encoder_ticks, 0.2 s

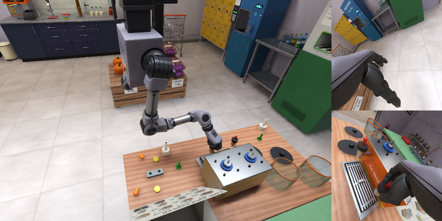R joints -14 0 109 -31 -75 60, 360 -352 200, 0 1 -100, 54 -84 -1, 33, tips 14 22 124, 23 70 126, 5 69 126, -12 41 56, -27 38 52. L joints -21 7 133 -14 -81 33, 340 340 292, 0 0 -100, -87 -50 0, 96, tips 15 12 123, 26 -105 124, 5 -106 125, -16 -106 122, -40 -102 103. Torso joints 607. Base. Camera -174 -871 1038, 28 72 -64, 94 -34 3
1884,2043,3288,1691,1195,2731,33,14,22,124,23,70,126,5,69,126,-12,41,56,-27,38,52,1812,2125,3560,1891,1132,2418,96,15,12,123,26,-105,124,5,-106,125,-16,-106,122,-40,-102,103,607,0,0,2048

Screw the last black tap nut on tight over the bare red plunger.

1978,1999,3189,1579,1016,3000,18,16,37,121,22,63,124,5,62,123,-11,41,56,-27,38,52,1813,2125,3560,1892,1130,2418,96,15,12,123,26,-105,124,5,-106,125,-16,-106,122,-40,-102,103,607,0,0,2048
